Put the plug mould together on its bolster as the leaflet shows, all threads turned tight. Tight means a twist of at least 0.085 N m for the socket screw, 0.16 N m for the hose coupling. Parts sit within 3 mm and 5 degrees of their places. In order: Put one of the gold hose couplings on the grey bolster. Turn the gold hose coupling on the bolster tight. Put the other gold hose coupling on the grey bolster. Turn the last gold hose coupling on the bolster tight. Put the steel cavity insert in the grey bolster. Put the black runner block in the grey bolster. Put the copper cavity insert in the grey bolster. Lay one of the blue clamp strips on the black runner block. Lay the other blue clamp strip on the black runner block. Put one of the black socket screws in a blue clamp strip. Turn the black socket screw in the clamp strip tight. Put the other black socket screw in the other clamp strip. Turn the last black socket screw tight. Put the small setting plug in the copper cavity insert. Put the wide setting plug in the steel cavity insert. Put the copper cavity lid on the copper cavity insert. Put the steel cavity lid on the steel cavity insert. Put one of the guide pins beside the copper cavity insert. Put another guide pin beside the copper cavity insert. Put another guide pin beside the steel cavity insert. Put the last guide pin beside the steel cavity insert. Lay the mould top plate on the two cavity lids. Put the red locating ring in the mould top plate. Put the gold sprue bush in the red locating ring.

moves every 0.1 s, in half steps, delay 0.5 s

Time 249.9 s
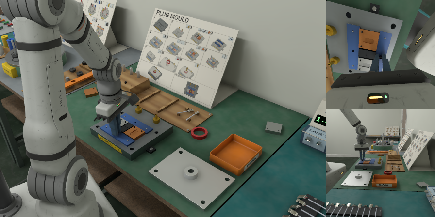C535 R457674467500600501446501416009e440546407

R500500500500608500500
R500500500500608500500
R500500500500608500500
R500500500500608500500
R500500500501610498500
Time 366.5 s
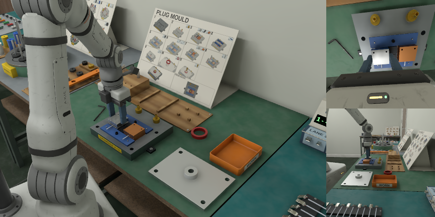C535 R457671482500600501571501430050e442548416

hold
R500500500
hold
R500500500500500500510
R500500500500500500508
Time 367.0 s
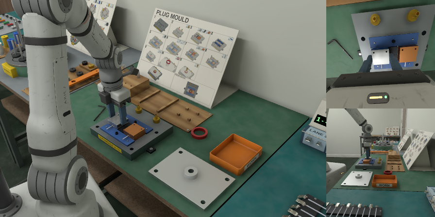C535 R457672482501600501571501430050e442548416

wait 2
R500498500
R500482503500506500500
R503462510500514500500
R507442536501532498500
R514436569501554498500
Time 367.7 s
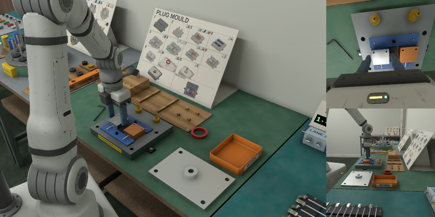C535 R457672482500600501571501430058e442548416

R521446603501574496500
R524464622501586496500
R525482631501594496500
R526492632501598496500
R526498632501600496500
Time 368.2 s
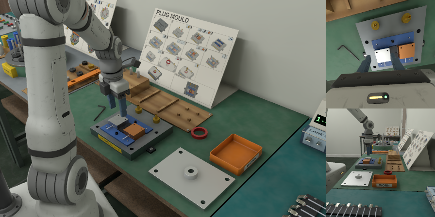C535 R458663487501600502558501419058e441548414

R526500632501598496500
R525500631500594497500
R524502625500586497500
R521508610500570497500
R517514589501552498500
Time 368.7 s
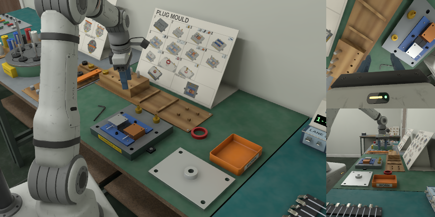C535 R464656519505600499482500402058e445556435

R510522556501532498500
R504524524501516498500
R501516506
hold
hold
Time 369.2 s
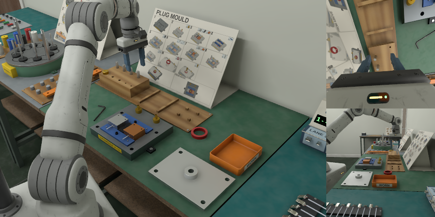C535 R469657550504600493420499440058e450578463

hold
hold
hold
R499512502500502500469
R499524502
